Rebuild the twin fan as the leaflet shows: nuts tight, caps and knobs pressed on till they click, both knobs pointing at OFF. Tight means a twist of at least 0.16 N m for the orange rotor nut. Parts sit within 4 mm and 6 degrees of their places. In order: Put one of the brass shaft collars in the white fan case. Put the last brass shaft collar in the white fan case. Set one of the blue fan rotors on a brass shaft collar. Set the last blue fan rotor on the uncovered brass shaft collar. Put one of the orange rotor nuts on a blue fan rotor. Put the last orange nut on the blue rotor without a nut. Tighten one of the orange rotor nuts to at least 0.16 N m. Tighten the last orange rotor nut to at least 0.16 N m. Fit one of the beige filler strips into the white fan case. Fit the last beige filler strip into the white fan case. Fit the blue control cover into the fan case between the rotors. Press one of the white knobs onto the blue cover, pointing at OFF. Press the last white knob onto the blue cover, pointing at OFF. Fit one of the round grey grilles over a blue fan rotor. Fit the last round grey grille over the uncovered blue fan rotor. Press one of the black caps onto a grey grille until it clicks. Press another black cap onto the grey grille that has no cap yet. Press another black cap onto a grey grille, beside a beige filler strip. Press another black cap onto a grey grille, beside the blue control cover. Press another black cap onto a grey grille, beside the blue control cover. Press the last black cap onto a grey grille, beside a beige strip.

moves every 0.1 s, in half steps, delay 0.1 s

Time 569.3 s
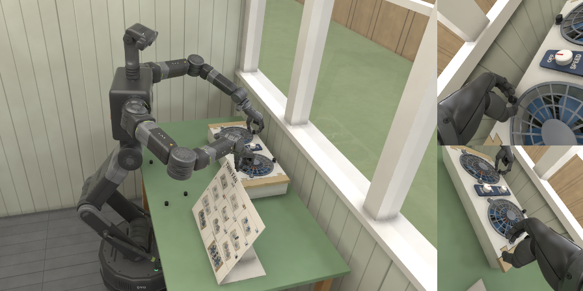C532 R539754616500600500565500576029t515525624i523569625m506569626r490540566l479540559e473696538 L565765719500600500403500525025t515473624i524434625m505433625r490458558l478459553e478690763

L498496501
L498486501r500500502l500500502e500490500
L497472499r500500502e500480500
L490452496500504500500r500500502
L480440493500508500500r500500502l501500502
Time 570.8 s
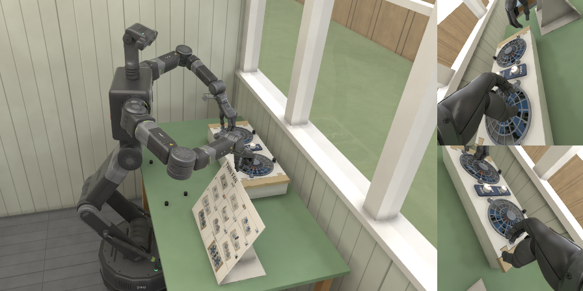C532 R538754616500600500565500576029t515525624i523569625m506569626r490540566l479540559e473696538 L525753703501600500434500575028t514475624i524431625m506432625r490460566l479461559e461683779

L467504488
L485502495
L496498500499502503500
hold
L500498500500500500500
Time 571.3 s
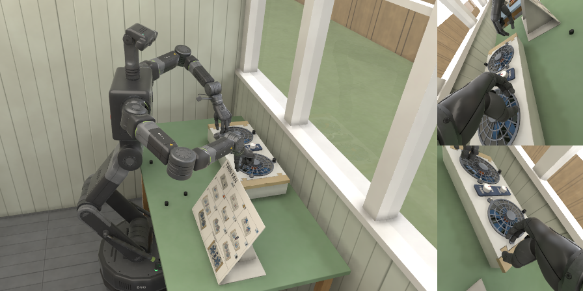C532 R539754616500600500565500576029t515525624i523569625m506569626r490540566l479540559e473696538 L517754699500600500444500583028t514475624i524431625m506432625r490460566l479461559e460684780

hold
B499500501
B492499505
B479498514
B464496524
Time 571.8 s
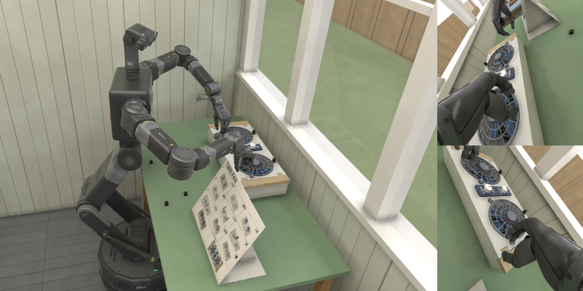C532 R538755617499600500564501576029t515525624i523569625m506569626r490540566l479540559e473696538 L515755700500600500443500582028t514475624i524431625m506432625r490460566l479461559e458684780

B453494533
B445493537
B443493538
B446493537
B455494532
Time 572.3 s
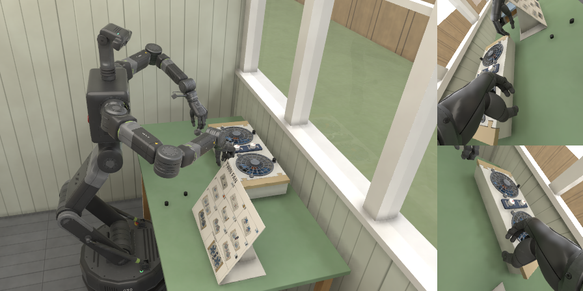C532 R514754626500600500554500584029t515525624i523569625m506569626r490540566l479540559e462696540 L482754706501600500433500574028t514475624i524431625m506432625r490460566l479461559e419683779

B467496523
B481498513
hold
hold
hold
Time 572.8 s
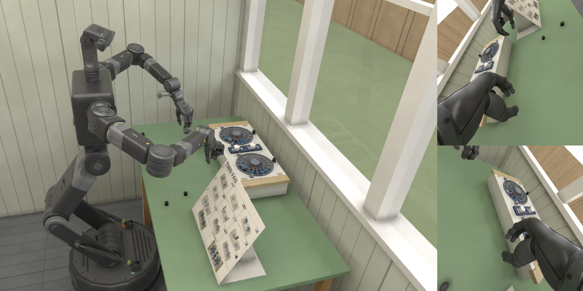C532 R505754629500600500550500587029t515525624i523569625m506569626r490540566l479540559e456697541 L467754707500600500429500570028t514475624i524431625m506432625r490460566l479461559e397684775

hold
hold
hold
hold
hold
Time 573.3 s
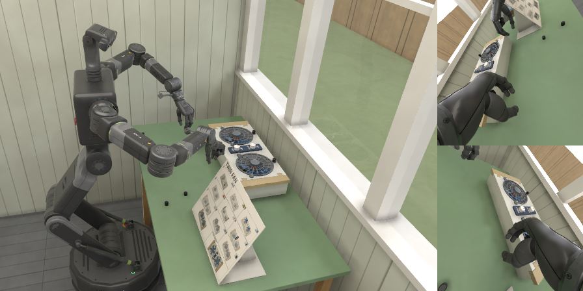C532 R505754629500600500550500587029t515525624i523569625m506569626r490540566l479540559e456696541 L468754707500600500429500570028t514475624i524431625m506432625r490460566l479461559e397684776

hold
L498498501
hold
R492500497t500499500i500501500m500501499 L492500497500502500500t501501500i500499500m500499500
R485506491 L487504490500506500500
